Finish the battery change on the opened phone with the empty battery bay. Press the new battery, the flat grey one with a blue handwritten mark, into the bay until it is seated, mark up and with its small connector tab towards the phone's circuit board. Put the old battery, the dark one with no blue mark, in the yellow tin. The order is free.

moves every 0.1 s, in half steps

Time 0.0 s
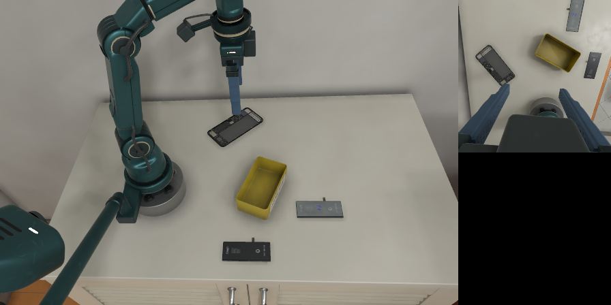C551 R495621385500600500494500400080

R500500500500500500481
R500508492
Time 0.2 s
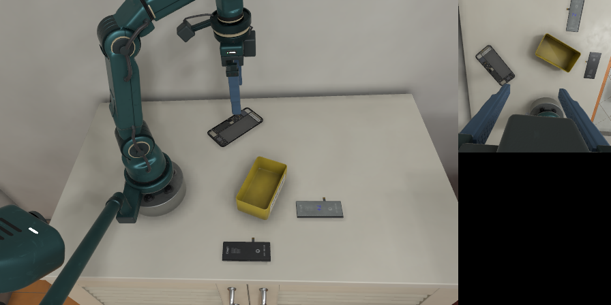C551 R495622385500600500494500400063

R499520477
R499540454
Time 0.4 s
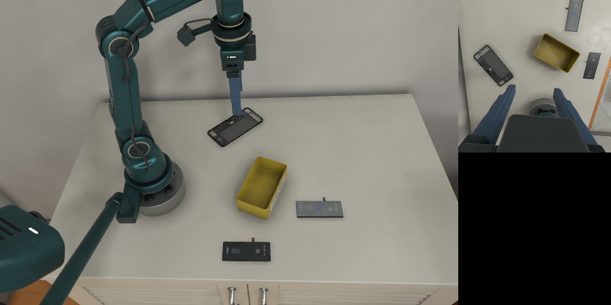C551 R495623383500600500494500400061

R499558431
R500574415
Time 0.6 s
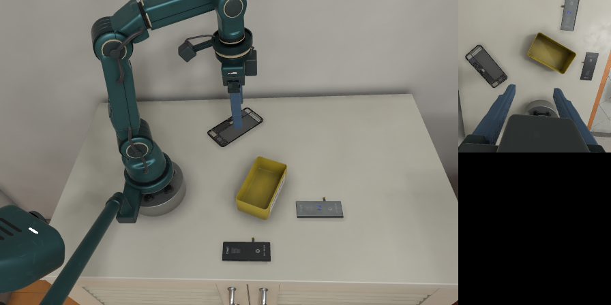C551 R496627378500600500494500400061

R499580406
R499584404
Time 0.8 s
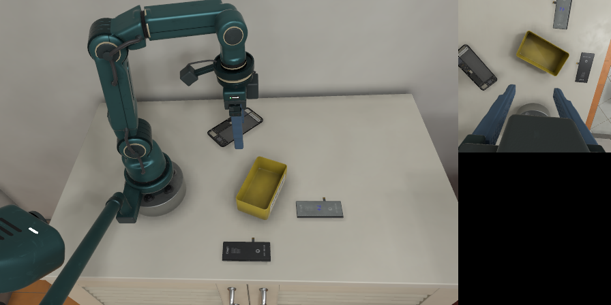C551 R495636369500600501494501400061

R500584402
R500584402
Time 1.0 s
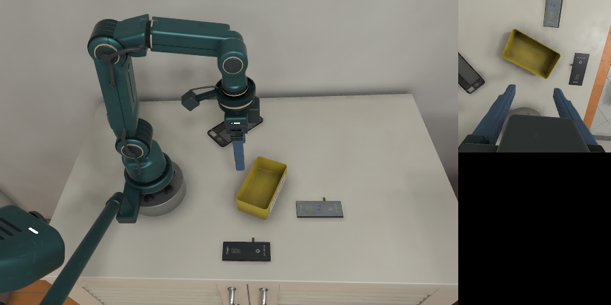C551 R495643360500600501494501400061

R498584401
R498584401
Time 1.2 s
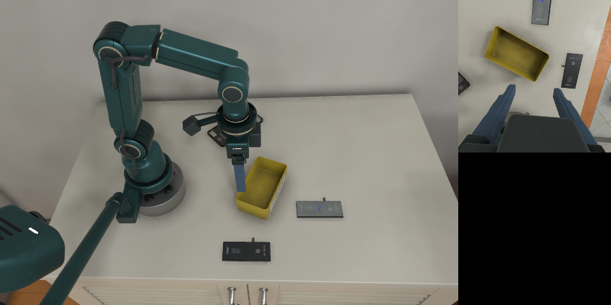C551 R495650352500600501494501400061

R498584399
R500586402
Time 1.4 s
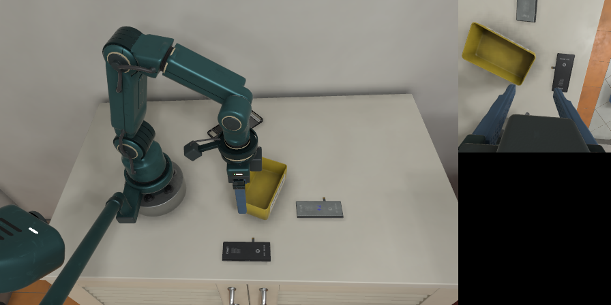C551 R495657344500600501494501400061

R500590406
R501596417
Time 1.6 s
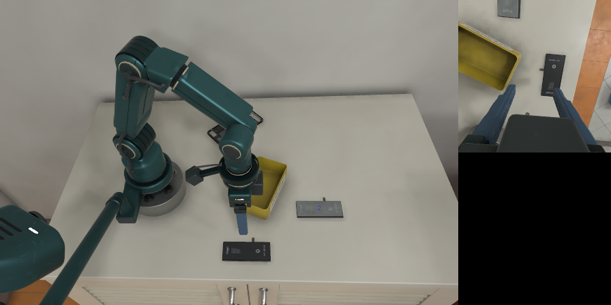C551 R495665336500600501494501400061

R499600431
R500592450
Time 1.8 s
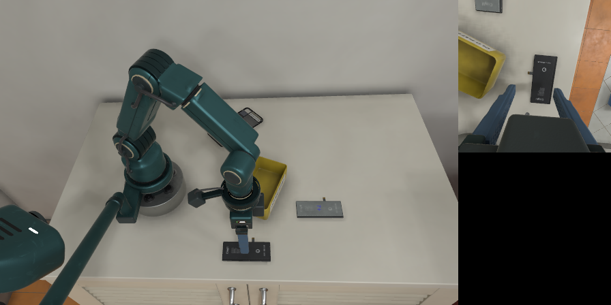C551 R495674330500600501494501400061

R500574471
R502550486
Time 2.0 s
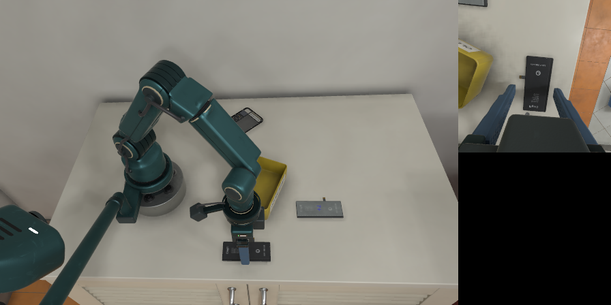C551 R495680328500600501494501400061

hold
R501510498
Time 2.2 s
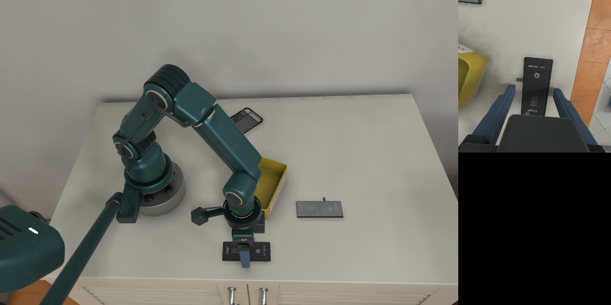C551 R495682328500600500494500400061

hold
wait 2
R501506498
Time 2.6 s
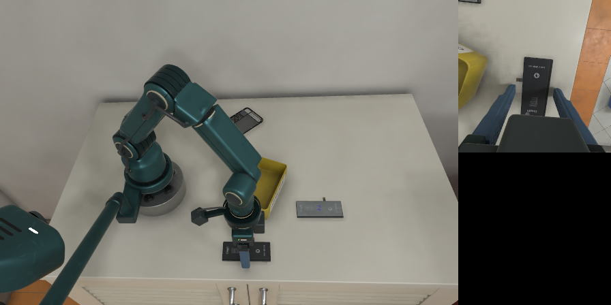C551 R495682328500600500494500400061

R499512498
hold
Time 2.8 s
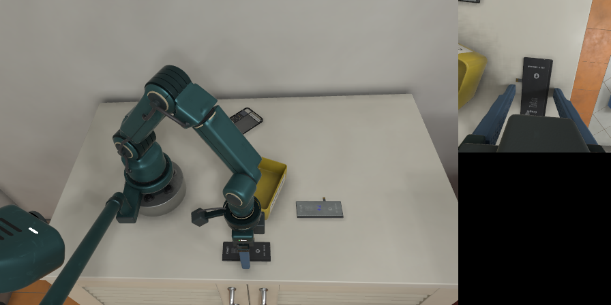C551 R495683328500600500494500400061

R498506499500500500478
hold
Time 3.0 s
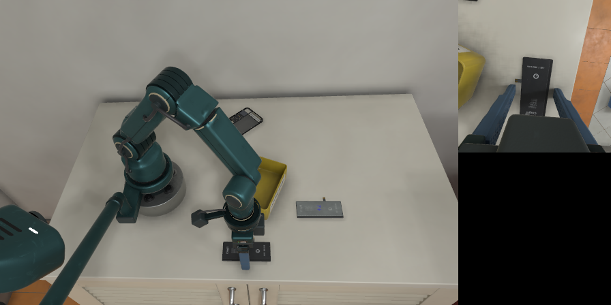C551 R495683327500600500494500400059

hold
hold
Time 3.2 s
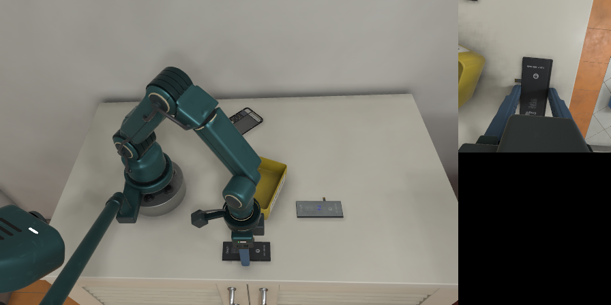C551 R495683327500600500494500400044

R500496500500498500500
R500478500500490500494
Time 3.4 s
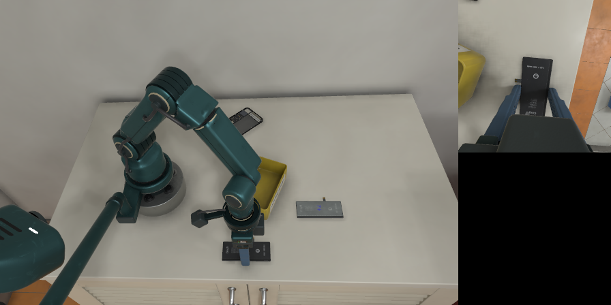C551 R495683327500600500495500400044

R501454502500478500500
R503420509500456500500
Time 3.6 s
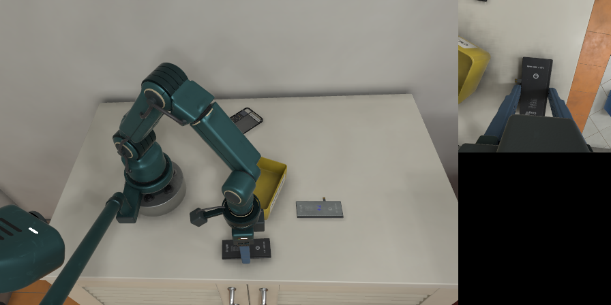C551 R495679328500600500502500400044

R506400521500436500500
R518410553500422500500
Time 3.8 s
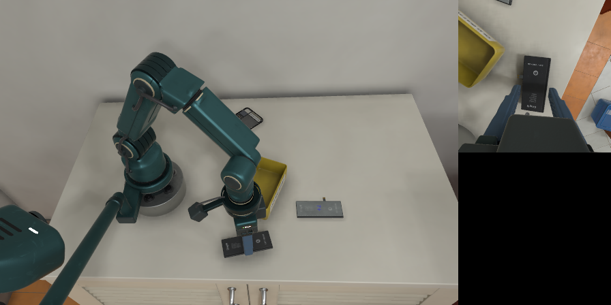C551 R496670330500600500522500402045

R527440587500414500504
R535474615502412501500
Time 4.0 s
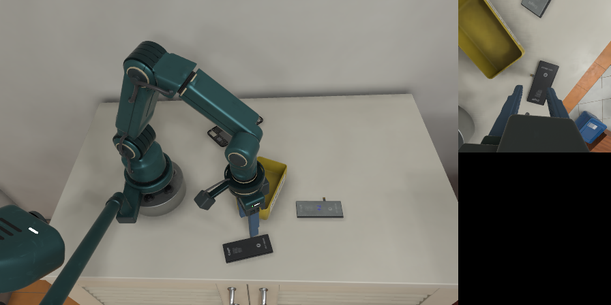C551 R498665337500600499545499411038

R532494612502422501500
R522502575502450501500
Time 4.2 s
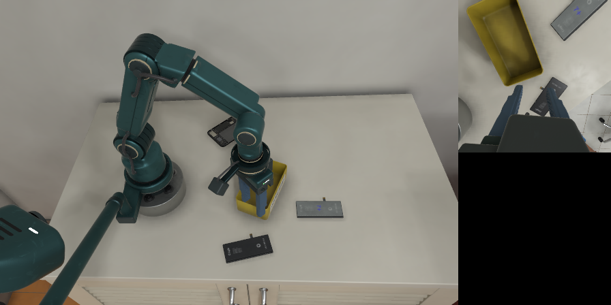C551 R501665347500600499564500423038

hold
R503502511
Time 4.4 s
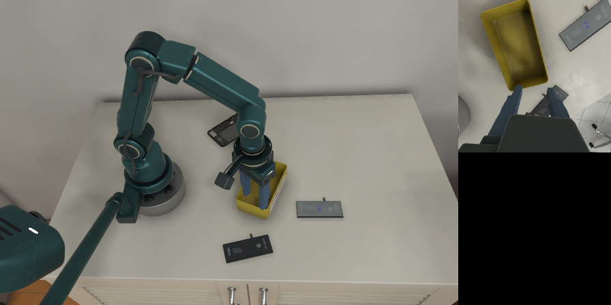C551 R502665349500600500569500427039

hold
hold
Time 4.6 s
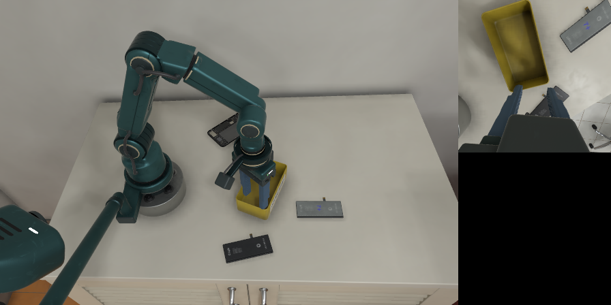C551 R502665349500600500569500427039

R494502479500508500522
R486506456500518500500
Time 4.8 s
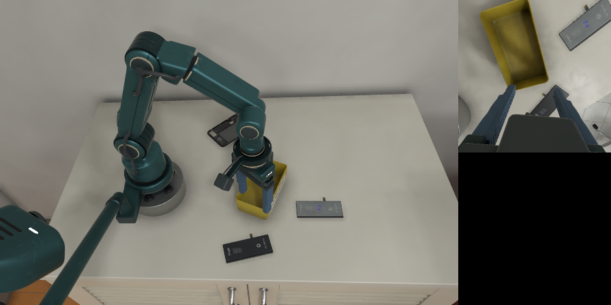C551 R501665348500600500567500426061

R476514424500538500500
R471526406500556500500
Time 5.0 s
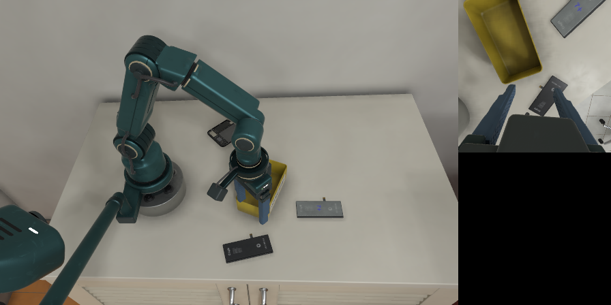C551 R499666341500600500558500419061

R473552409500568500500
R478578427499568502500
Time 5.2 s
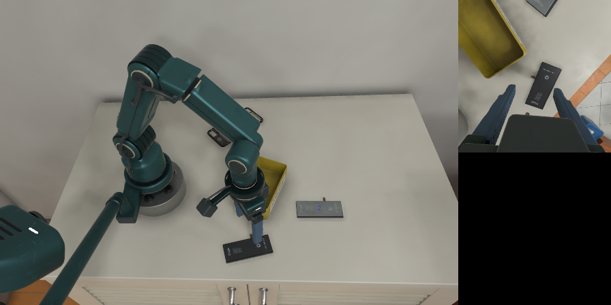C551 R497671333500600501541501409061

R486582456498554501500
R492568479498538501500
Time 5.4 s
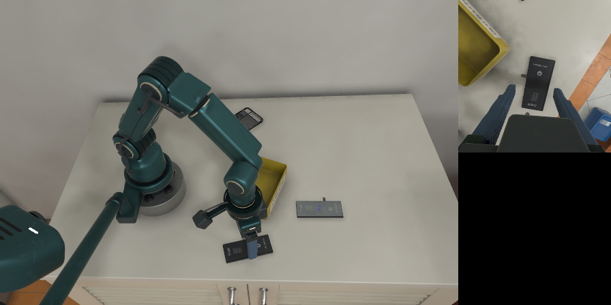C551 R496677330500600501528501404061

R496542493498520499500
hold
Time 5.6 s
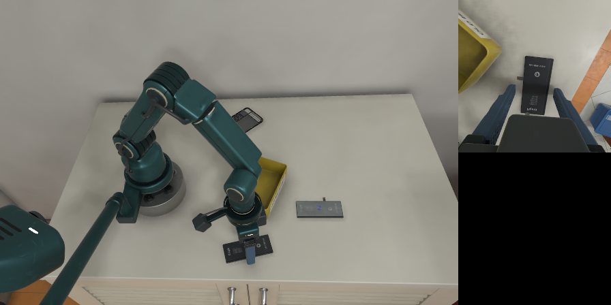C551 R495681329500600500521500402061

hold
hold
hold
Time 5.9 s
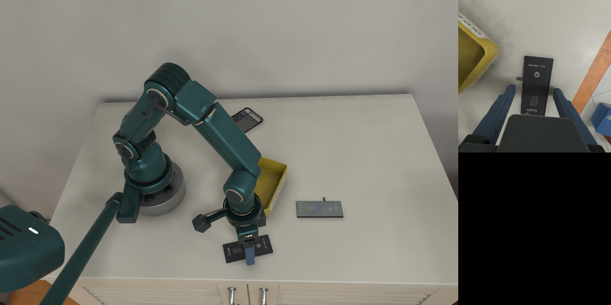C551 R495682329500600500520500402061

R502506499
R502512499500502500500
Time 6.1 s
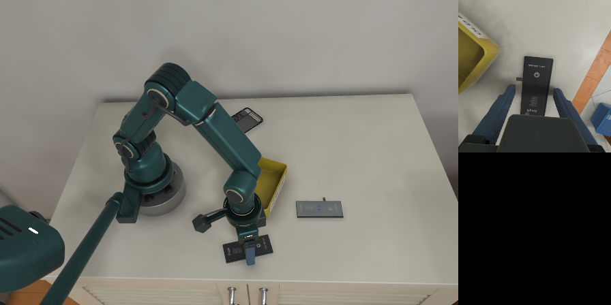C551 R496682329500600500520500402061

hold
hold
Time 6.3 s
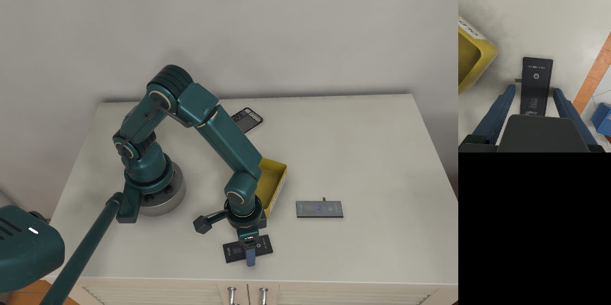C551 R496683329500600500519500402061

hold
hold
R500500500500500500478
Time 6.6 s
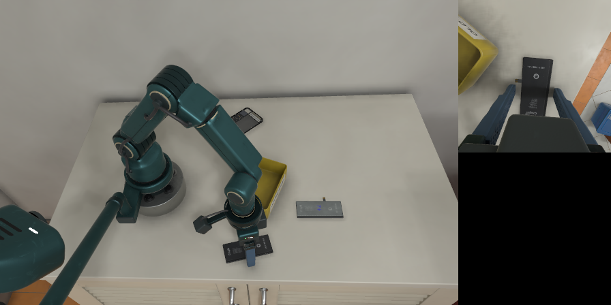C551 R496683329500600500519500402061

hold
hold
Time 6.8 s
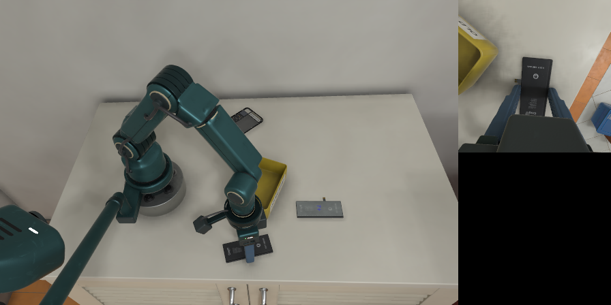C551 R496683329500600500519500402044

hold
R500490500500496500500
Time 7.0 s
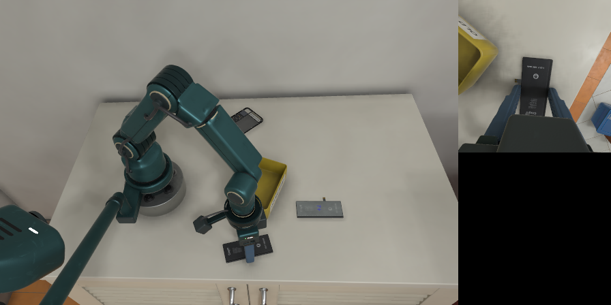C551 R496683329500600500519500402044

R500472500500492500494
R500446500500482500500
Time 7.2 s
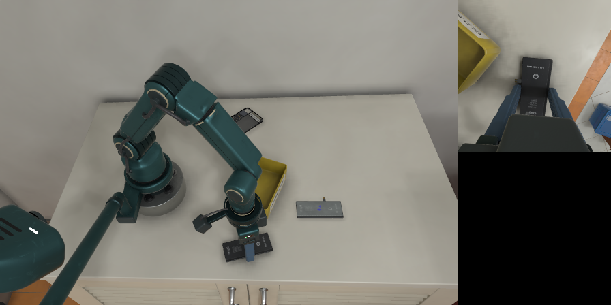C551 R496681329500600500522500402044

R500420500500470500500
R501404502500460500500
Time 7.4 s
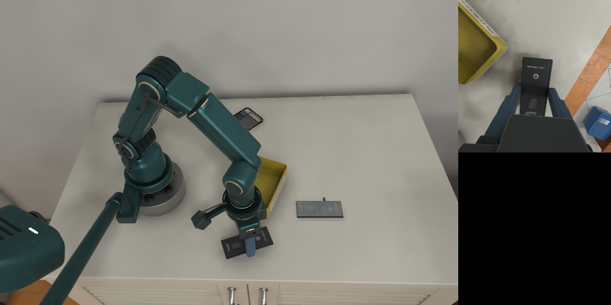C551 R496674329500600500531500405044

R502396507500454500500
R507406525500452500500
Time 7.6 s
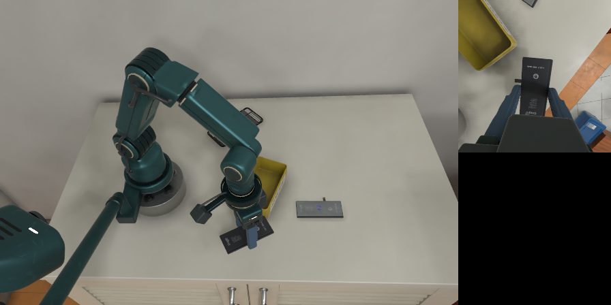C551 R496667329500600500540500408044

R514430550500452500500
R522464573500452500500
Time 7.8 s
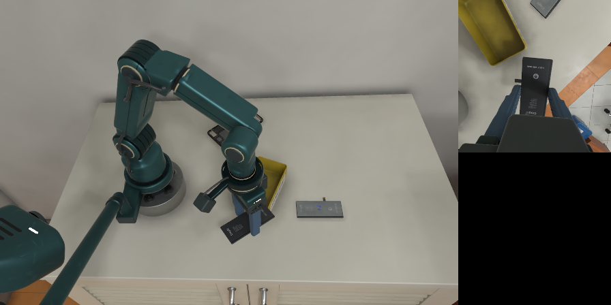C551 R497659334500600499556499417044

R526496589502452501500
R528518598502452501500
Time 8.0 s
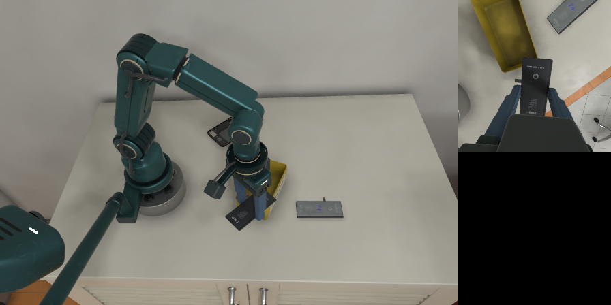C551 R500659342500600500567500426044

R529528600502454501500
R529532600500454500500
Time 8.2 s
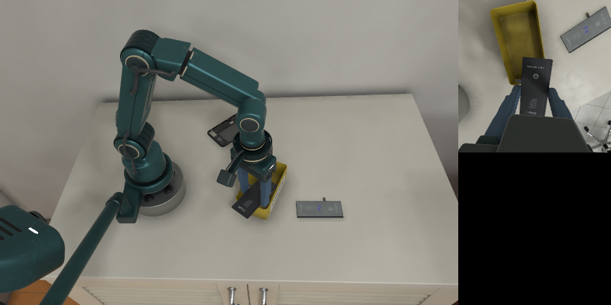C551 R502661350500600499577500436044

R529534598502454501500
R525534585502460501500
